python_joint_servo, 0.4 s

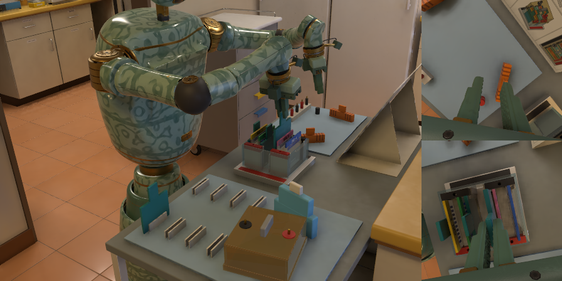R joints 98 10 -79 89 -123 104 -43, 483 61 198, 0 26 -97, 100 -1 -1, 6. L joints 74 59 -49 114 129 -142 -43, 484 335 190, 14 10 -98, 58 -81 0, 24. Torso joints 261. Base. Camera 1043 -1094 725, -53 73 -43, 82 57 -5
right.servo_j([1.706, 0.167, -1.372, 1.556, -2.147, 1.818, -0.745])
right.gripper.move(0.006)
left.servo_j([1.285, 1.031, -0.850, 1.997, 2.252, -2.484, -0.754])
left.gripper.move(0.024)
torso.move(0.261)
base.move(0.000, 0.000, 0.000)

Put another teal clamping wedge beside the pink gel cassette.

right.servo_j([1.653, 0.159, -1.414, 1.554, -2.184, 1.768, -0.723])
right.gripper.move(0.000)
